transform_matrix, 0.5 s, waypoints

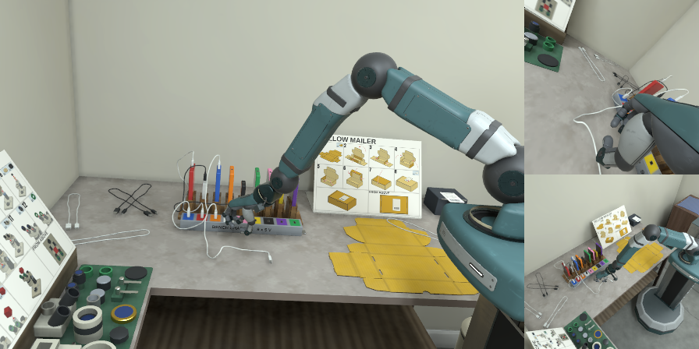R 562 -380 83, 7 -2 -100, 76 -65 6, 10, tips 18 29 106, 18 65 108, 6 43 74. Base. Camera 616 741 707, -9 -93 -37, -99 6 10
matrix: 0.650 0.757 0.066 0.562 0.759 -0.650 -0.019 -0.380 0.029 0.063 -0.998 0.083; gripper: 0.010; thumb: 0.018 0.029 0.106; index: 0.018 0.065 0.108; middle: 0.006 0.043 0.074
base: 0.000 0.000 0.000

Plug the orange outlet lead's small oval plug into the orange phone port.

matrix: 0.796 0.538 0.276 0.534 0.548 -0.835 0.046 -0.373 0.255 0.115 -0.960 0.060; thumb: 0.017 0.026 0.106; index: 0.019 0.055 0.108; middle: 0.007 0.043 0.074
